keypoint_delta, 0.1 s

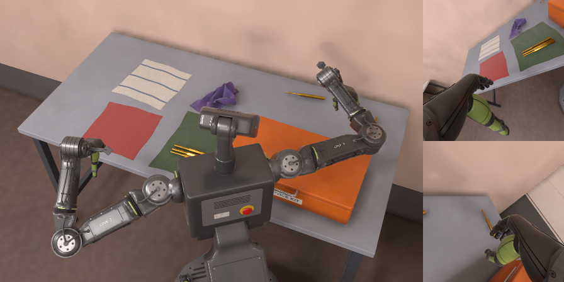R 508 1391 1442, 0 100 1, 98 0 22, 33, tips 15 23 124, 21 71 126, 4 71 125, -12 72 122, -27 74 109. L -433 1330 1115, 0 100 0, -12 0 -99, 96, tips 15 12 123, 21 -106 124, 4 -106 125, -13 -107 122, -28 -104 102. Base. Camera 1562, -2 74 67, 100 2 0

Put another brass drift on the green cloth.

R543504501496501506506500498t500500500m500500500l500500500 L500500500 B500500500
